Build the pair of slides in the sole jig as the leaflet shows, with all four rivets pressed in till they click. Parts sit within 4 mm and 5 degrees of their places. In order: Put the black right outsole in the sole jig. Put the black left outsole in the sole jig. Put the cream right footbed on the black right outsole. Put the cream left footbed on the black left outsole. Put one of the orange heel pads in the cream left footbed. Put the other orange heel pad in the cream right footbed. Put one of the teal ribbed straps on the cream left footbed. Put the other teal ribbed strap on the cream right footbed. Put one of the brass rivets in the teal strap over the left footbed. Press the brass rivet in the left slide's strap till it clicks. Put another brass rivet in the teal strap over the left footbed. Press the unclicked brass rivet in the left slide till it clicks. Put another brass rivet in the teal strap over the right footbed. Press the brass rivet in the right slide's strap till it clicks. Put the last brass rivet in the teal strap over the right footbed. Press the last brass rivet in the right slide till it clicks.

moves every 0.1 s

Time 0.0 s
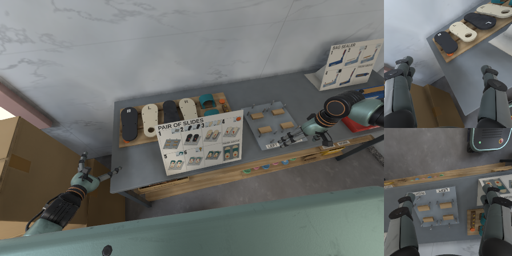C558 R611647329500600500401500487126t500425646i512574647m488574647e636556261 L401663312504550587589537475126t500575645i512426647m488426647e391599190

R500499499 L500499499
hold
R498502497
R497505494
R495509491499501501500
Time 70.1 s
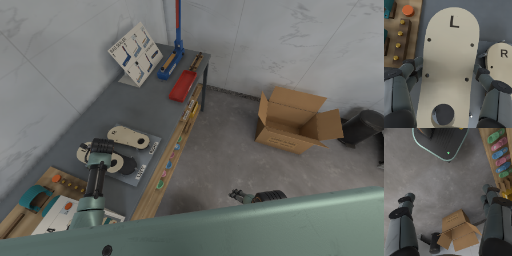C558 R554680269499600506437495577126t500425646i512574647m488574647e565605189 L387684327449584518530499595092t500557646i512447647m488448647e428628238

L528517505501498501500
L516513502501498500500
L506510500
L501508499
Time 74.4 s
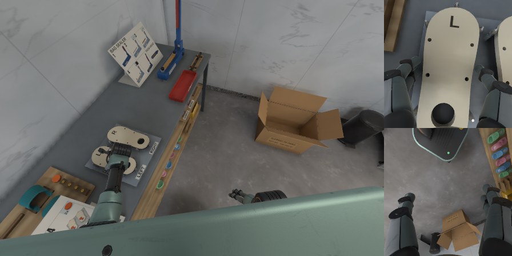C558 R554680269499600506437495577126t500425646i512574647m488574647e565605189 L395699328448584516528499596105t500562645i512440647m488440647e436628243

L500486500
L497473499500502500500t500495500i500504500m500504500
L485466495499507500500t500487500i500512500m500512500
L471467489498512501500m500512500
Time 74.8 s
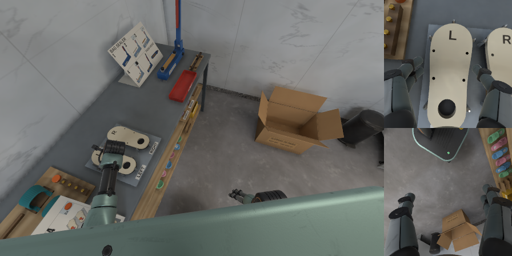C558 R554680269499600506437495577126t500425646i512574647m488574647e564605189 L390688327449584519534500594090t500554645i512447647m488447647e433628239

L457472485498516501500i500512500m500512500
L451479484498518501500t500496500i500512500m500512500
L449485484497519501500t500496500i500512500m500512500
L449489484497519501500t500494500i500511500m500511500
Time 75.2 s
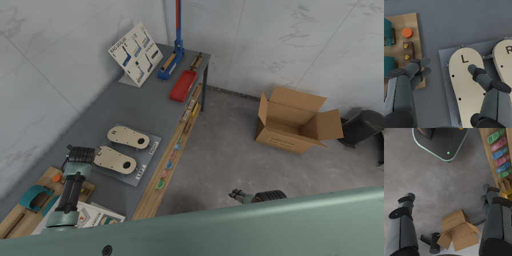C557 R554679270499600506437495577126t500425646i512574647m488574647e565605189 L371680321454584529557504582069t500547645i512461647m488461647e411624228

L447493484497519501500t500492500i500505500m500505500
L447498483497519501500t500491500i500504500m500504500
L447502483497519501500t500499500i500501500m500501500
L447505483498519501500t500497500i500505500m500505500
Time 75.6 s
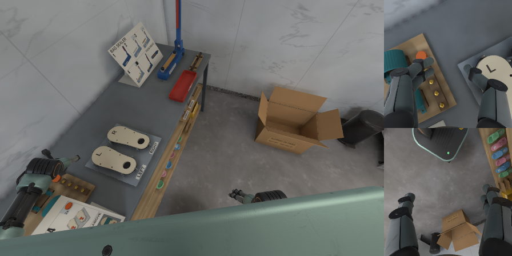C557 R554679270499600506437495577126t500425646i512574647m488574647e565605189 L348680315462585537578508562058t500540645i512465647m488465647e388609219

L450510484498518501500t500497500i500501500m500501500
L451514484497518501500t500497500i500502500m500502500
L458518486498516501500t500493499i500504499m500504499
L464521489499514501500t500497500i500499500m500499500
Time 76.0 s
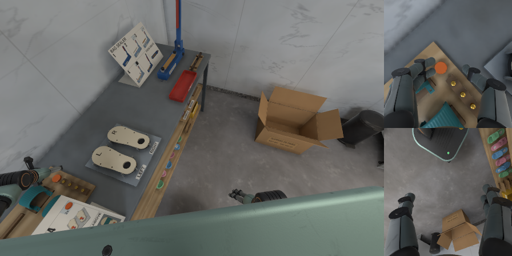C557 R554679270499600506437495577126t500425646i512574647m488574647e565605189 L331686309470585542589510544052t500537645i512468647m488468646e380601220

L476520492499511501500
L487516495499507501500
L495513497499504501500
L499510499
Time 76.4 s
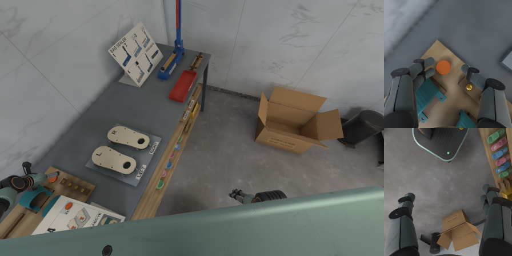C557 R554679270499600506437495577126t500425646i512574647m488574647e565605189 L323694307474586544594511533051t500535645i512467647m488466647e382604226

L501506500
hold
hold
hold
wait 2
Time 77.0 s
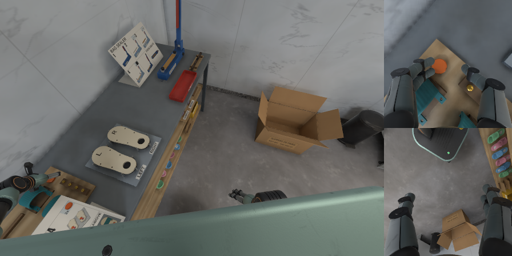C557 R554679270499600506437495577126t500425646i512574647m488574647e565605189 L323695307474586544594512533051t500535645i512466647m488466647e383605228

L502498500
hold
hold
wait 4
L498492489
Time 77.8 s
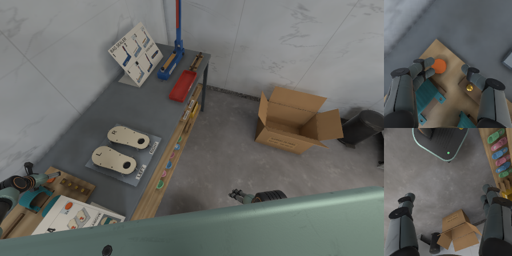C558 R554679270499600506437495577126t500425646i512574647m488574647e565605189 L323695306474586544594512533051t500535645i512466647m488466647e382605228

L495484477500502500500
L491477466500503500500
L490475460500504500500
L491478459500505500500
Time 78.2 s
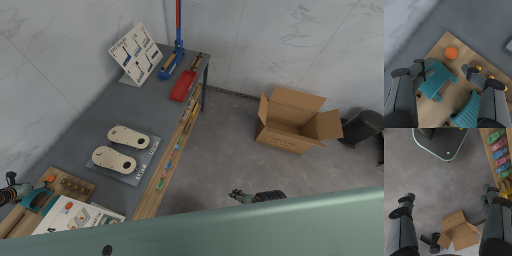C557 R554679270499600506437495577126t500425646i512574647m488574647e565605189 L319686292476586545595512528051t500535645i512466647m488466647e375594215

L491483459500506500500
L492491465500505499500
L493498473
L497501485500501500500
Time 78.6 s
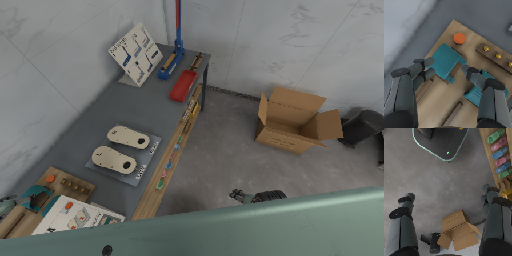C557 R554679270499600506437495577126t500425646i512574647m488574647e565605189 L316684279479586546597512523051t500535645i512466647m488466647e369580209

hold
L501499499
L501499500
hold
hold
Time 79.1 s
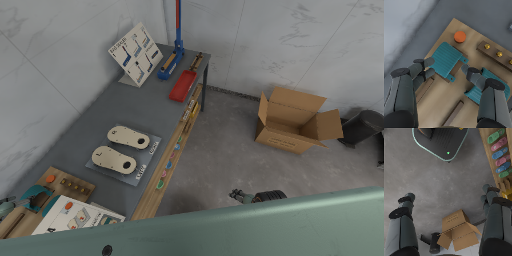C557 R554679270499600506437495577126t500425646i512574647m488574647e566605189 L316684278479586546597512523051t500535645i512466647m488466647e369580209

hold
B498502496
B493509483
B486519465
B480529450
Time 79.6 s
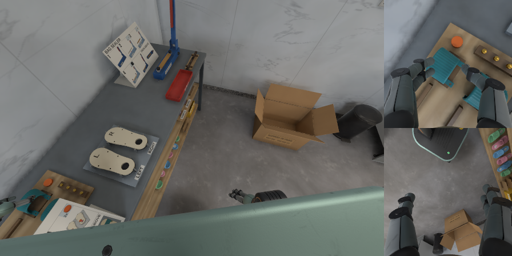C558 R554680269499600506437495577126t500425646i512574647m488574647e564605188 L315683277478586546597512523051t500535645i512466647m488466647e367580207

B476534442
B475535440
R499499499 B479529449
B486519465
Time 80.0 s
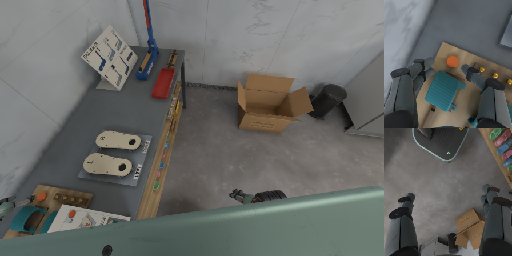C557 R555679270499600507437495577126t500425646i512574647m488574647e567605191 L316684279479586547597511523051t500535645i512466647m488466647e370580210

B494508484
hold
hold
hold
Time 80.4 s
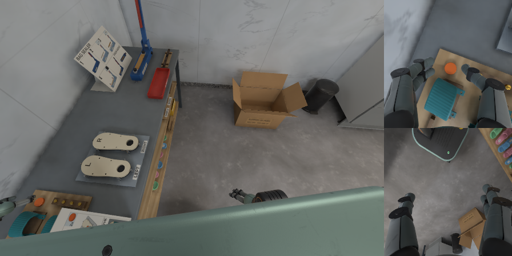C558 R555680270499600506436495577126t500425646i512574647m488574647e566605189 L316684278479586546597512523051t500535645i512466647m488466647e368579208

hold
hold
hold
hold
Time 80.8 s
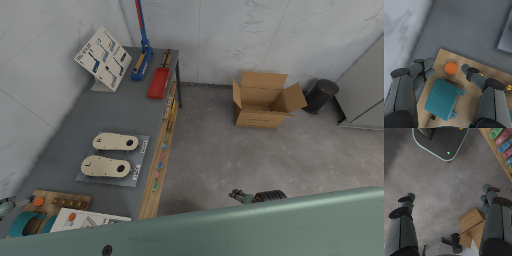C557 R555679270499600506437495577126t500425646i512574647m488574647e566605190 L316684278479586547597512523051t500535645i512466647m488466647e370580209

hold
hold
hold
L500512501
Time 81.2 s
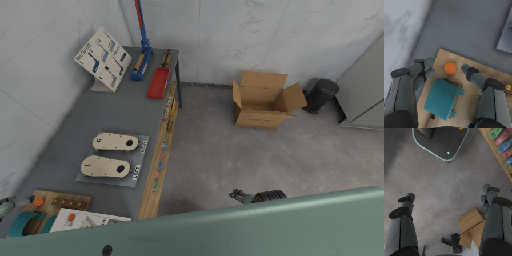C558 R554680270499600506437495577126t500425646i512574647m488574647e565605189 L316684278479586546597512523051t500535645i512466647m488466647e369580208

L499524503
L501524504501500500500
L502516503
L502511501
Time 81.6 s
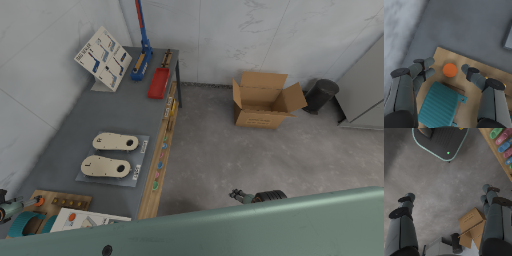C557 R555679270499600506437495577126t500425646i512574647m488574647e566605189 L316693279479586547597511523051t500535645i512466647m488466647e375592212

L501508500
L501504499
hold
hold
